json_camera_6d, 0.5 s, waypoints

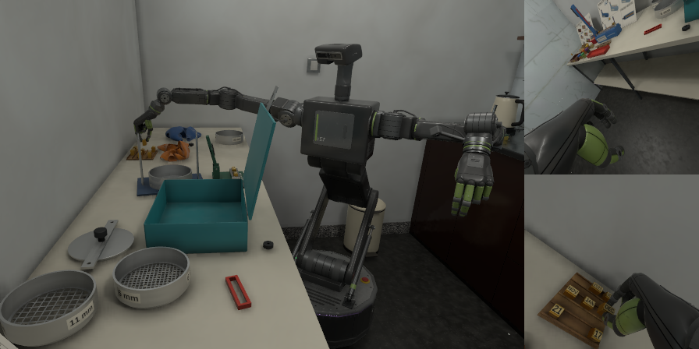R -549 -165 1599, -2 94 35, -99 2 -12, 3, tips 15 33 124, 16 59 126, 6 44 65, -10 41 58, -21 40 52. L 502 82 877, -3 94 34, 45 -29 84, 40, tips 15 -19 125, 24 -74 126, 6 -74 125, -10 -40 66, -21 -39 60. Base. Camera 477, 3 -94 -34
{"right": {"position": [-0.549, -0.165, 1.599], "rotation": [0.119, 0.347, -0.930, -0.993, 0.024, -0.118], "gripper": 0.003, "thumb": [0.015, 0.033, 0.124], "index": [0.016, 0.059, 0.126], "middle": [0.006, 0.044, 0.065], "ring": [-0.010, 0.041, 0.058], "little": [-0.021, 0.040, 0.052]}, "left": {"position": [0.502, 0.082, 0.877], "rotation": [-0.891, -0.177, 0.419, 0.454, -0.291, 0.842], "gripper": 0.040, "thumb": [0.015, -0.019, 0.125], "index": [0.024, -0.074, 0.126], "middle": [0.006, -0.074, 0.125], "ring": [-0.010, -0.040, 0.066], "little": [-0.021, -0.039, 0.060]}, "base": [0.000, 0.000, 0.000]}

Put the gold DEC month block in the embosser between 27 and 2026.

{"right": {"position": [-0.467, -0.190, 1.530], "rotation": [0.138, 0.345, -0.928, -0.990, 0.029, -0.136], "gripper": 0.000, "thumb": [0.017, 0.050, 0.118], "index": [0.018, 0.042, 0.119], "middle": [0.006, 0.045, 0.063], "ring": [-0.011, 0.042, 0.056], "little": [-0.021, 0.041, 0.051]}, "left": {"position": [0.502, 0.082, 0.877], "rotation": [-0.891, -0.177, 0.419, 0.454, -0.291, 0.842], "gripper": 0.040, "thumb": [0.015, -0.019, 0.125], "index": [0.024, -0.074, 0.126], "middle": [0.006, -0.075, 0.125], "ring": [-0.010, -0.040, 0.066], "little": [-0.021, -0.039, 0.059]}, "base": [0.000, 0.000, 0.000]}
